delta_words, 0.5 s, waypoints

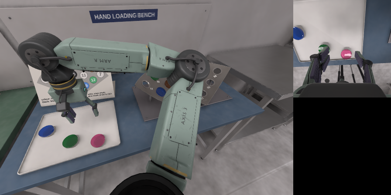R -243 344 280, -2 100 4, 97 1 24, 74. Base. Head 0 42. Camera 1335, 0 67 74, 100 0 0

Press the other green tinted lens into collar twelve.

R left 83 down 55 near 48 tipnear 3 ccw 3 tipright 1 B500500500
